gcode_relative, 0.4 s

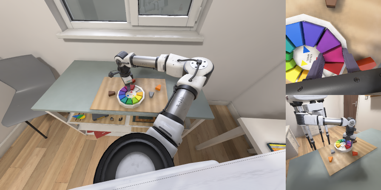R 723 19 51, 0 0 -100, 95 30 0, 42. Camera 244 -12 555, 61 -10 -79, -16 -99 0

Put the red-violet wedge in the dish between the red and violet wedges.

G91 G1 X0.1 Y-0.1 Z0.0 A0.0 B0.0 C0.0 S58.3
